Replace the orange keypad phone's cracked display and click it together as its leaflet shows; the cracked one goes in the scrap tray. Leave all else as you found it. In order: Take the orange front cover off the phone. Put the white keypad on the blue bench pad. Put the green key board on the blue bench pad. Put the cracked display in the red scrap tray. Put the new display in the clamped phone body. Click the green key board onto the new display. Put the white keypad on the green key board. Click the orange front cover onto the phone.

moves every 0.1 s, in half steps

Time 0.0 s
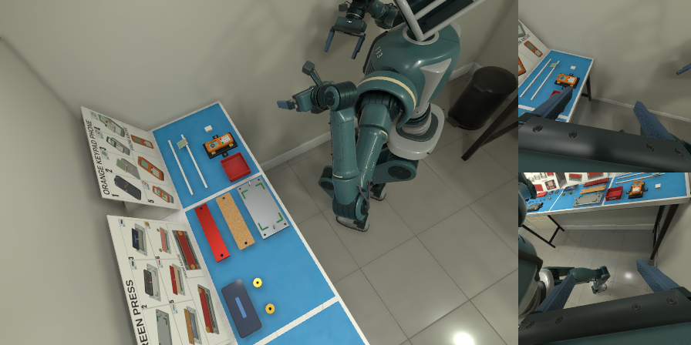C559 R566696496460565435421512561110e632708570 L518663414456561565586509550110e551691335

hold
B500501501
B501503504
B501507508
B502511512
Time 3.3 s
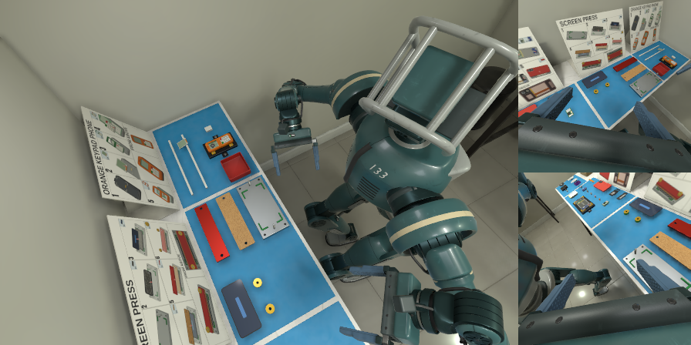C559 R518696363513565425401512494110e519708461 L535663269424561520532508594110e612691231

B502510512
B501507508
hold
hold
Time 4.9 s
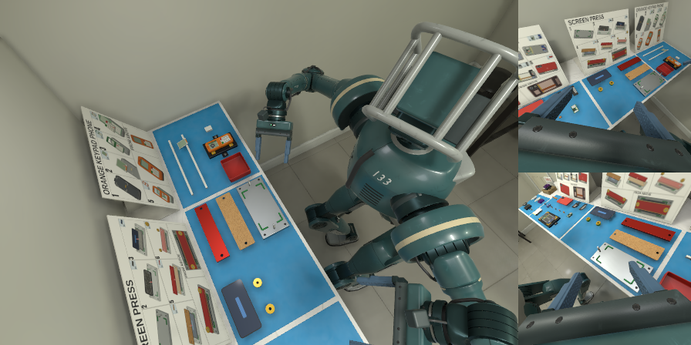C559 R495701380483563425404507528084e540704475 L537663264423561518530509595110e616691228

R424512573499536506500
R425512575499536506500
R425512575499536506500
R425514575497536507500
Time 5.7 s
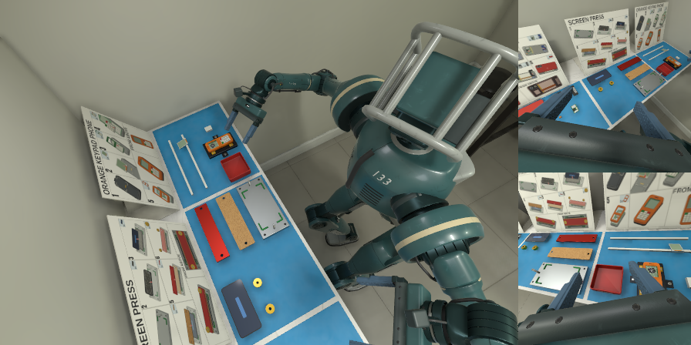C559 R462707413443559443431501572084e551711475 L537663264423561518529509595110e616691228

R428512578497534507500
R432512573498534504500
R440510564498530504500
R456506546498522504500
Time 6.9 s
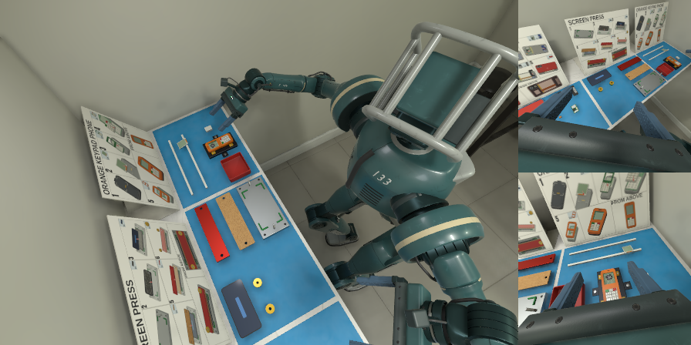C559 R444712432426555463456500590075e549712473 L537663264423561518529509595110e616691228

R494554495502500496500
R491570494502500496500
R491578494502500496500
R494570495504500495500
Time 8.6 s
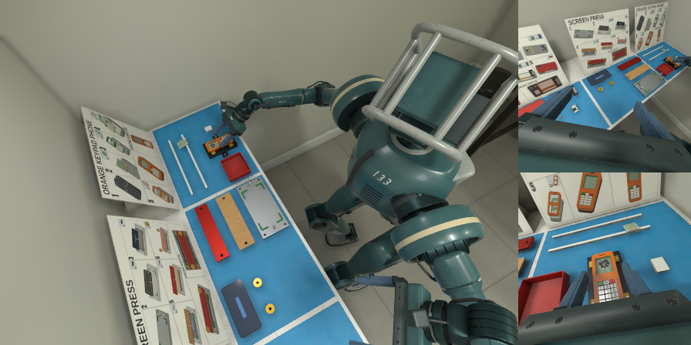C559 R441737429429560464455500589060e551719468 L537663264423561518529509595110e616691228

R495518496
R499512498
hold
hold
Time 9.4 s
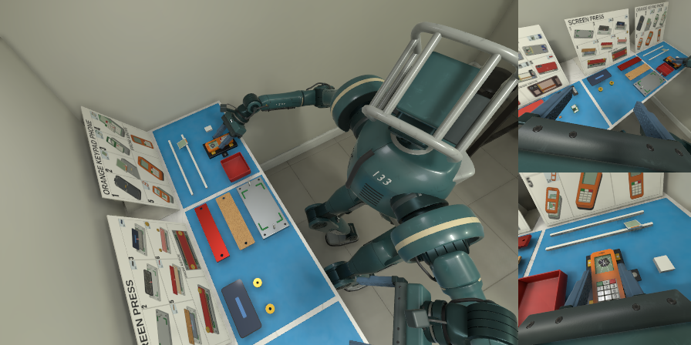C559 R440740429429560464455500589048e551720467 L537663264423561518529509595110e616691228

hold
hold
R500486500e496500501
R500472500e492496503
R498458497e488490504
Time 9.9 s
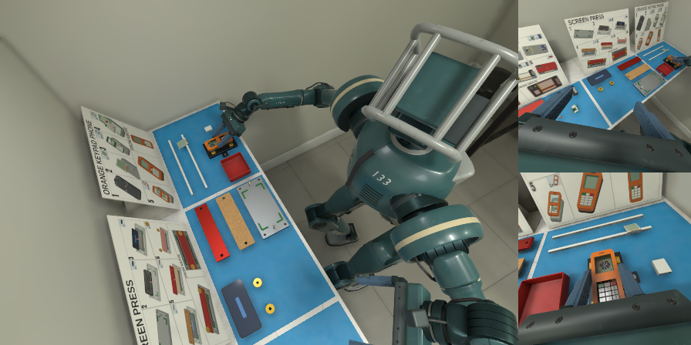C559 R440736429428560464455500589047e550720467 L537663264423561518529509595110e616691228

R493466490e482490503
R481478477e471498494
R470490460e457506481
R455498444e443512464
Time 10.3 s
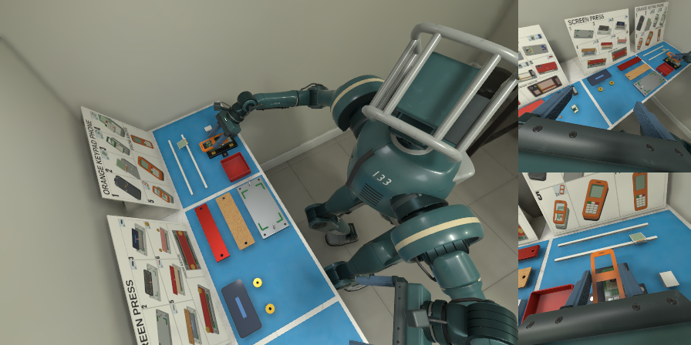C559 R435732422429560464455500589047e544719466 L537663264423561518529509595110e616691228

R443500430500502500500e430516449
R436502423e425516438
R435504421e427514432
R437512422500502500500
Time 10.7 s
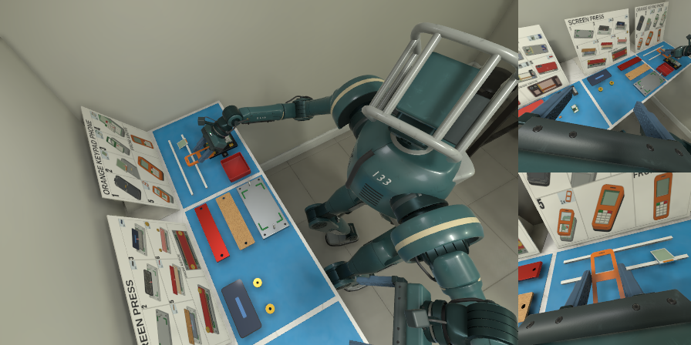C559 R422732405429560464456500590047e529723453 L537663264423561518529509595110e616691228

R444522427
R459536448
R475544471
R489538488
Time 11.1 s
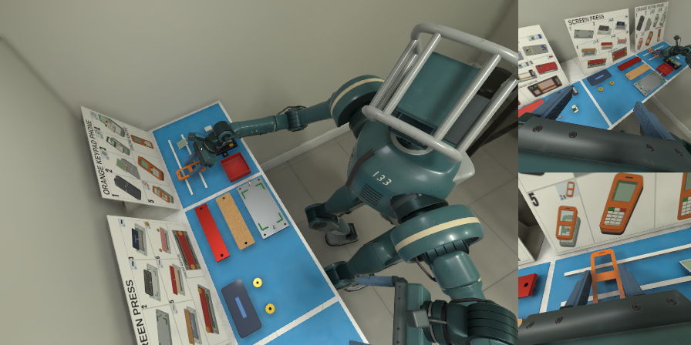C559 R414740396428560465456500590047e521724442 L537663264423561518529509595110e616691228

R498526497
R500516500
R500510500
R500506500
hold
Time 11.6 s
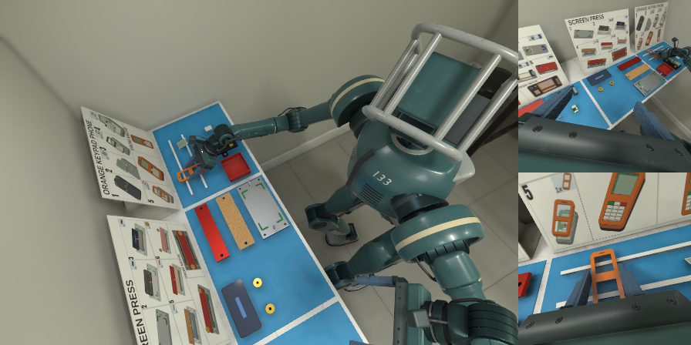C559 R414742395428560465456500590047e521725441 L538663264423561518529509595110e616691228

hold
R500506500500500500510
hold
hold
hold
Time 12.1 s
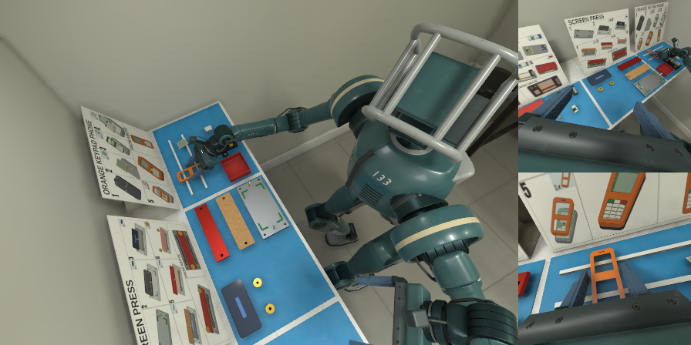C559 R414743395428560465456500590057e521725441 L537663264423561518529509595110e616691228

hold
hold
R500486500
R504470502500500500485
R514456512
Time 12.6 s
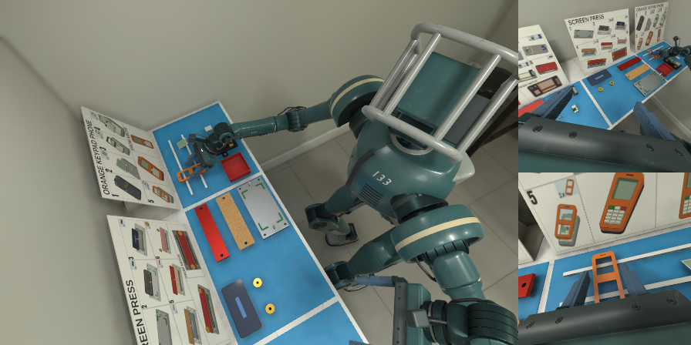C559 R414739396428560465456500590050e521725442 L537663264423561518529509595110e616691228

R527458528
R546470551
R561484565502498499500
R568492572
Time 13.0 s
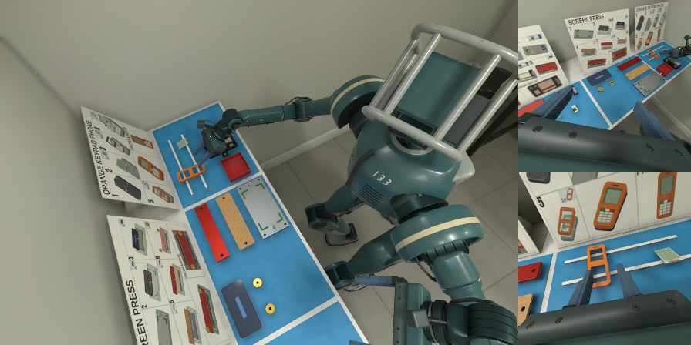C559 R425733407428560465456500590042e528723452 L537663265423561518530509595110e616691228

R571496572500498500500e575490565
R571496572
R569496574500498500500
R563498568
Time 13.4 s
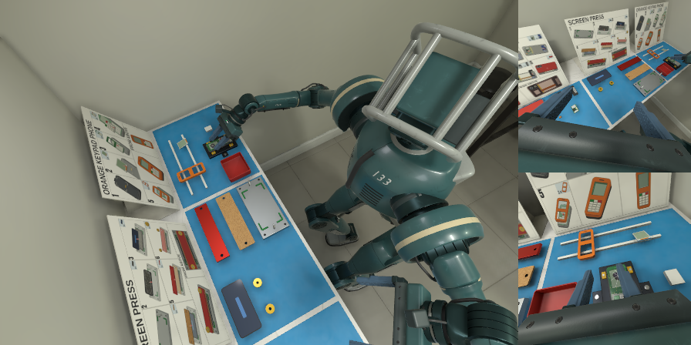C559 R440732423429560465455500589042e545719466 L537663264423561518530509595110e616691228

R554498560
R541500544
R526502530500498500500
R514504517
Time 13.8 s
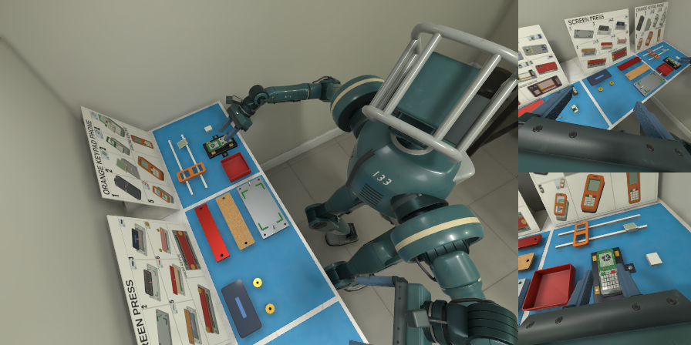C559 R448732432429560464455500589042e556716471 L537663264423561518529509595110e616691228

R506504508
R502504503
hold
hold
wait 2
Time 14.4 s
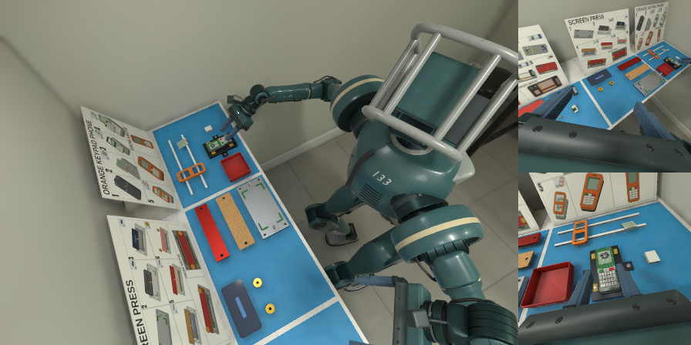C559 R448733433429560464455500589042e557716472 L537663264423561518529509595110e616691228

R496514498
R492526499
R492526499
R494516499500502500500
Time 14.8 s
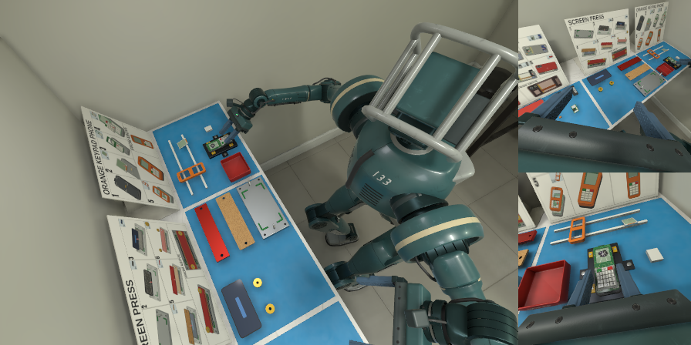C559 R447737432429560464455500589042e557718471 L537663264423561518529509595110e616691228

R497510500
R497506500
hold
R500500500
R500500500500500500483
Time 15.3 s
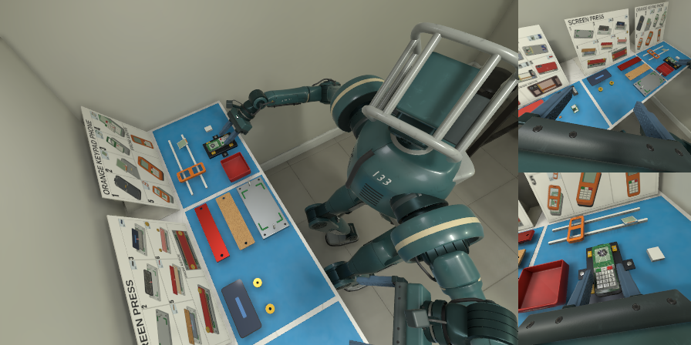C559 R447738432429561465455500589042e557718470 L537663264423561518529509595110e616691228

hold
R500500500
hold
hold
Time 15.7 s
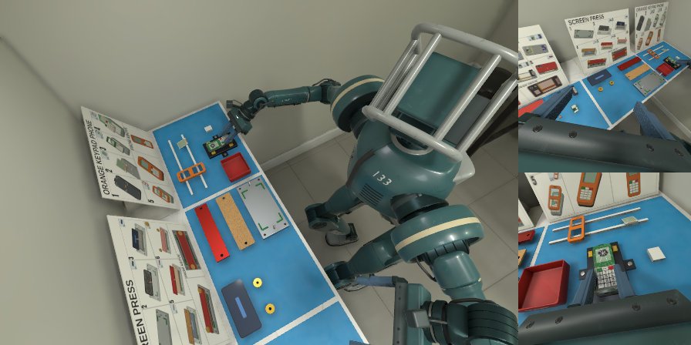C559 R447738432429561464455500589033e557718470 L537663264423561518529509595110e616691228

hold
R496484505
R491470511500500500490
R467466533
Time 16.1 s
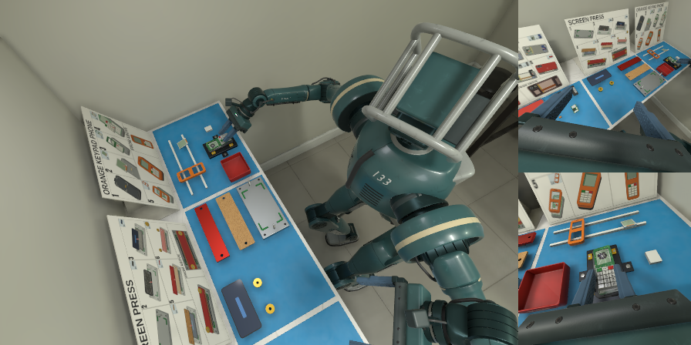C559 R446735433429561464455500589033e555717471 L537663264423561518529509595110e616691228

R446478553
R431490568
R427504574e440486491
R439524563
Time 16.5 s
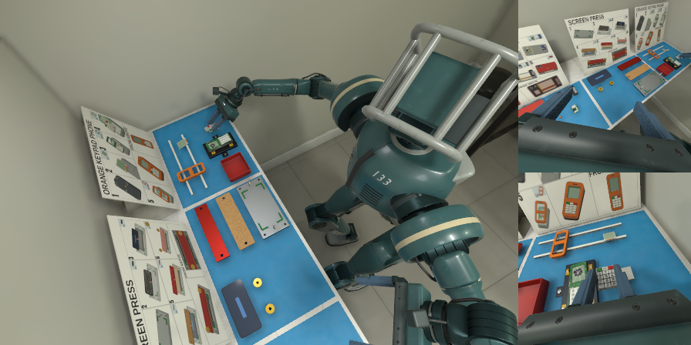C559 R432733446429561464455500589033e544712471 L537663264423561518529509595110e616691228

R458544542
R479542522
R491530509
R498518501
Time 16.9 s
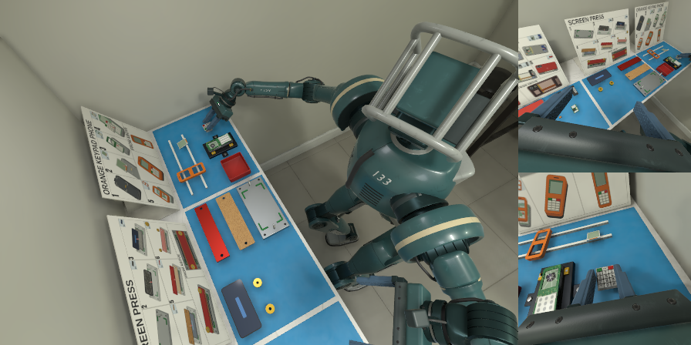C559 R426741452429561464455500589033e539714468 L537663264423561518529509595110e616691228

R500512500
R500508500
hold
hold
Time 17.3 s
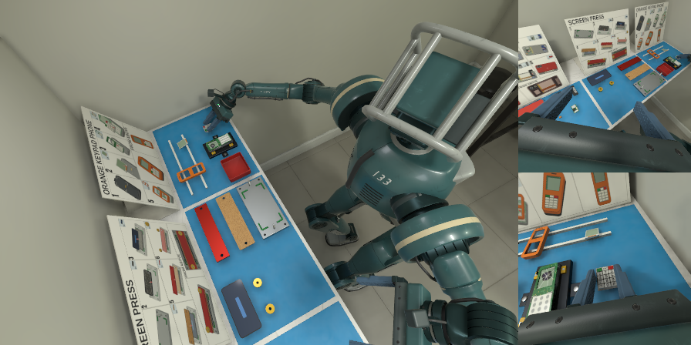C559 R426743452429561464455500589033e539715468 L537663264423561518529509595110e616691228

R500500500500498500510
R500500500500498500508
R500500500500500500500
hold
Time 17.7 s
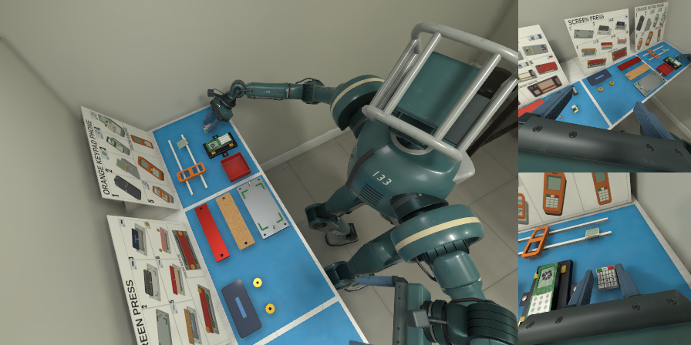C559 R426743452429561464454500589041e539714468 L537663264423561518529509595110e616691228

hold
hold
R502486499
R502472496500500500509
R511460485
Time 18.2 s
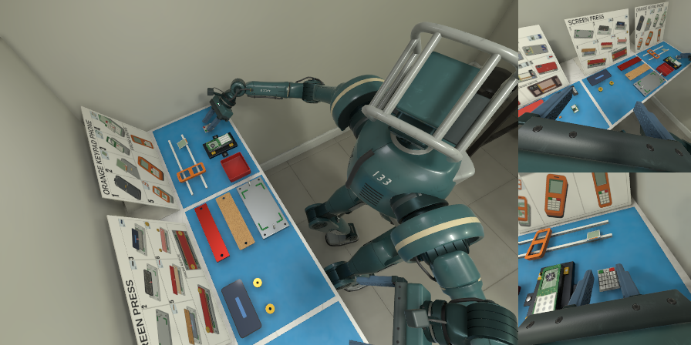C559 R426740452429561464454500589042e539713469 L537663264423561518529509595110e616691228

R524460468
R540472445e532502511
R548486429e538512505
R551496427e537516501
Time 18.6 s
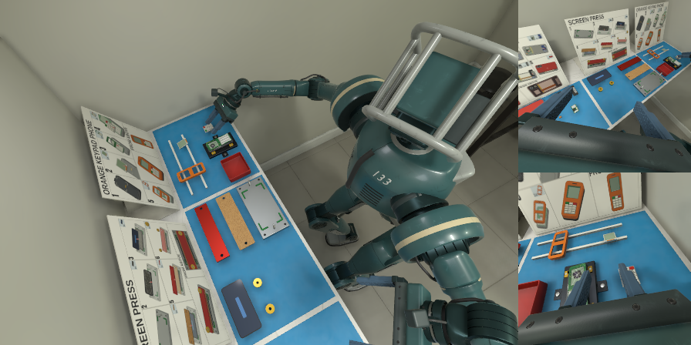C559 R434734441429561464455500589050e546713471 L537663264423561518529509595110e616691228

R545500436
R534502451
R521500468
R510502483
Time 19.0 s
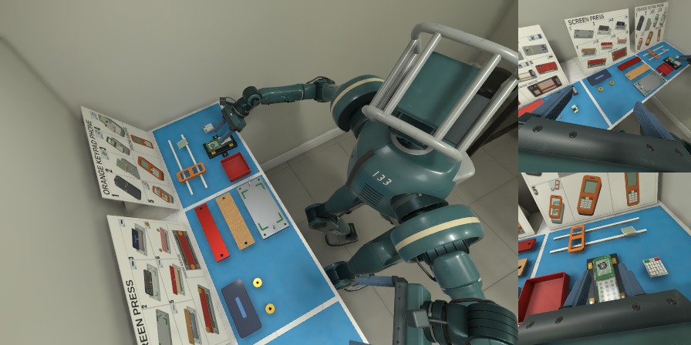C559 R442733431429560464455500589050e551716471 L537663264423561518529509595110e616691228

R504504492
R503506498
R502504499
hold
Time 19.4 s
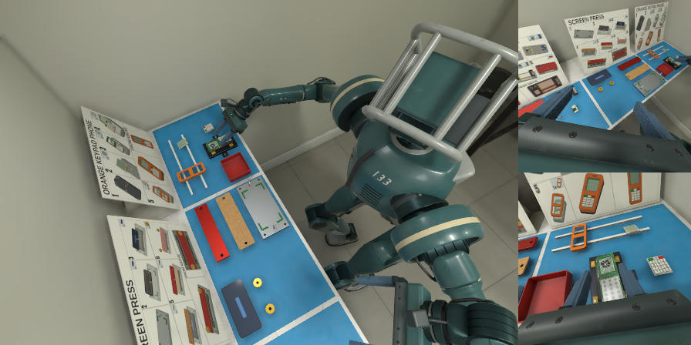C559 R442734430429560464455500589050e551716470 L537663264423561518529509595110e616691228

hold
hold
R493512500500498500500
R487524502500494500500
R488524501
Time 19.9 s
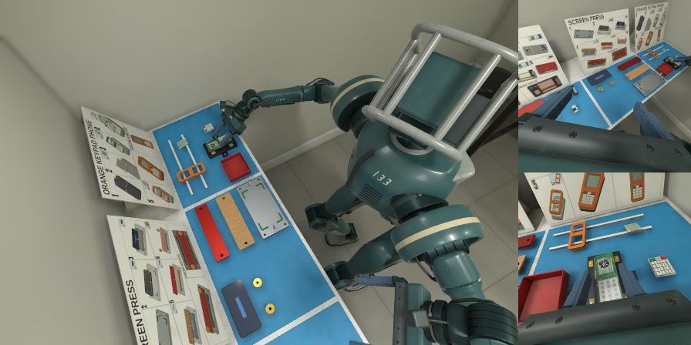C559 R441737430430561462452500588050e550717470 L537663264423561518529509595110e616691228

R493516500
R496512498
hold
R500502500
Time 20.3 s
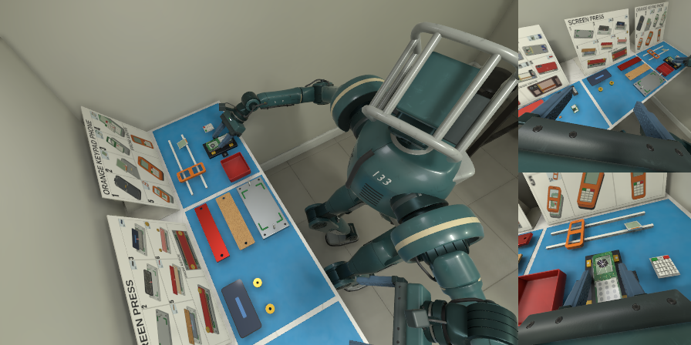C559 R440739430430560462452500588050e550717469 L537663264423561518529509595110e616691228

R500500500500500500478
hold
hold
hold
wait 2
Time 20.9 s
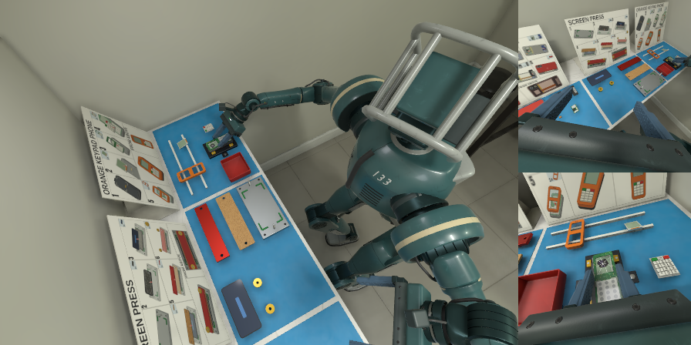C559 R440739430430560462452500588040e550717469 L537663264423561518529509595110e616691228

R500486500
R499472498
R489468495
R475474488
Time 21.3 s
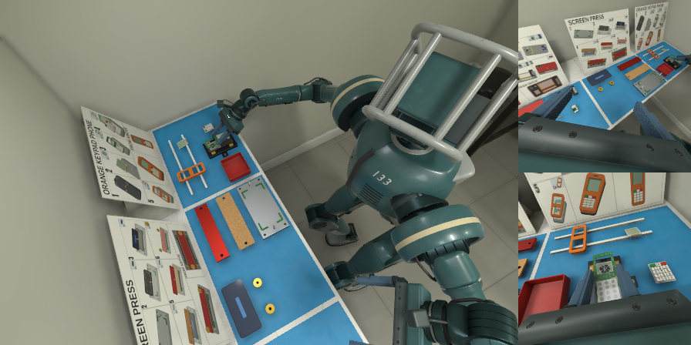C559 R438734429430560462452500588040e548716470 L537663264423561518529509595110e616691228

R455484478500502500500
R435490470
R419496462498504501500
R408500457498504501500
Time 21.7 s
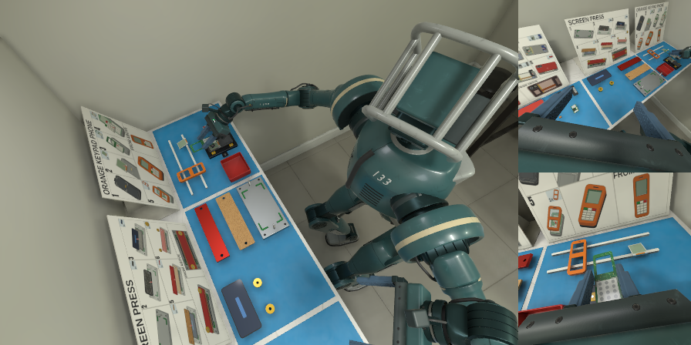C559 R423732421429560463454500589040e534716464 L537663264423561518529509595110e616691228

R406508454500504500500
R410518456500504500500
R435534467501504502500
R462546481
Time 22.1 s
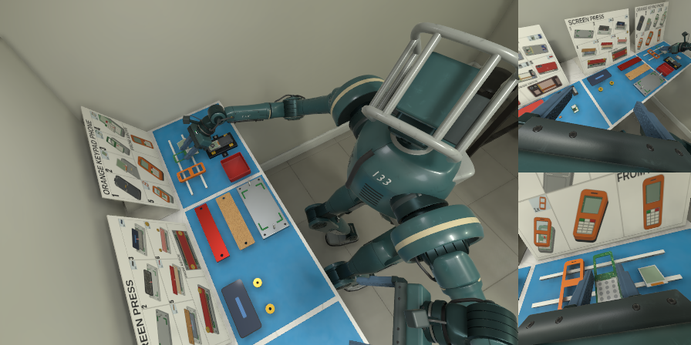C559 R407738413429560464455500589040e519717450 L537663264423561518529509595110e616691228

R483542493
R493530497e500512483
R500518500
R500510500
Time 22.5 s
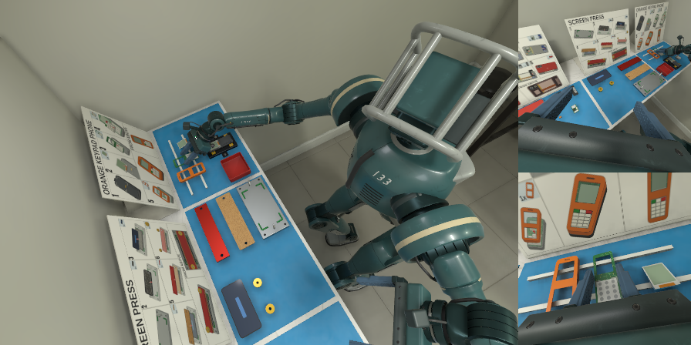C559 R406743412428560465455500589040e518719446 L537663264423561518529509595110e616691228

R498504501
R500504500
hold
R500504500500500500510
R500504500500500500509
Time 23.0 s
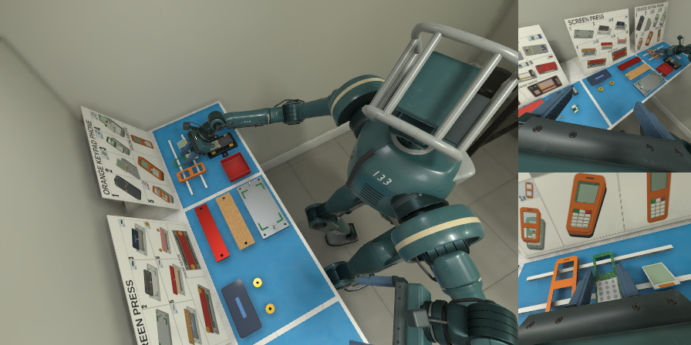C559 R406744412428560465455500589044e518719446 L537663264423561518529509595110e616691228

hold
hold
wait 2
R500482500
R504464502500500500495
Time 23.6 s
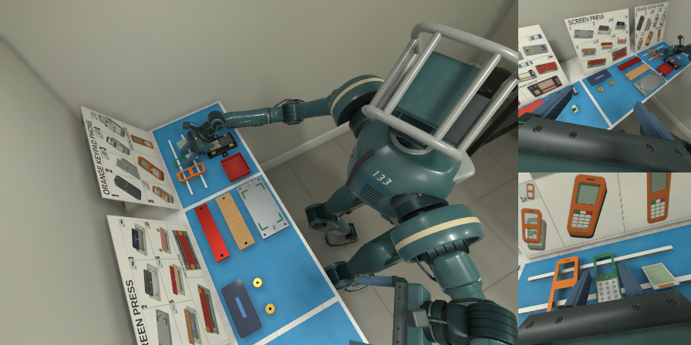C559 R406741412428560464455500589048e518719446 L537663264423561518529509595110e616691228

R521454509
R544458520
R570472534
R589486540
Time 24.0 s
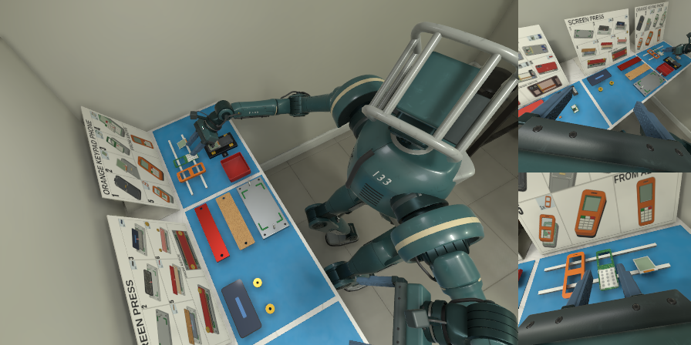C559 R417734418428560465456499590044e524718455 L537663264423561518530509595110e616691228

R596498542e588500565
R591500539500498500500
R571502531
R548502520500498500500
